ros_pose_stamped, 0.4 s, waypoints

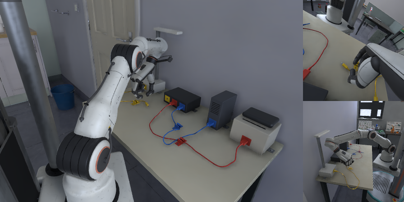R 363 480 35, 4 -14 -99, -94 -33 0, 9, tips 24 45 154, 25 89 157, 9 62 105, -14 57 94, -30 55 84. Base. Camera 117 -435 530, 26 84 -48, 96 -29 2
pose: {position: {x: 0.3627, y: 0.4803, z: 0.0347}, orientation: {x: 0.813, y: -0.577, z: 0.058, w: 0.043}}
gripper: {position: 0.0092}
thumb: {thumb_x: 0.0241, thumb_y: 0.0446, thumb_z: 0.1543}
index: {index_x: 0.0250, index_y: 0.0885, index_z: 0.1568}
middle: {middle_x: 0.0089, middle_y: 0.0618, middle_z: 0.1051}
ring: {ring_x: -0.0141, ring_y: 0.0570, ring_z: 0.0943}
little: {little_x: -0.0301, little_y: 0.0555, little_z: 0.0843}
base: {forward: 0.0000, left: 0.0000, turn_left: 0.000}

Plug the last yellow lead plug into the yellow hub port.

pose: {position: {x: 0.3691, y: 0.4581, z: 0.0076}, orientation: {x: 0.784, y: -0.610, z: 0.086, w: 0.072}}
gripper: {position: 0.0087}
thumb: {thumb_x: 0.0241, thumb_y: 0.0449, thumb_z: 0.1552}
index: {index_x: 0.0249, index_y: 0.0875, index_z: 0.1566}
middle: {middle_x: 0.0090, middle_y: 0.0618, middle_z: 0.1044}
ring: {ring_x: -0.0142, ring_y: 0.0571, ring_z: 0.0942}
little: {little_x: -0.0303, little_y: 0.0562, little_z: 0.0836}
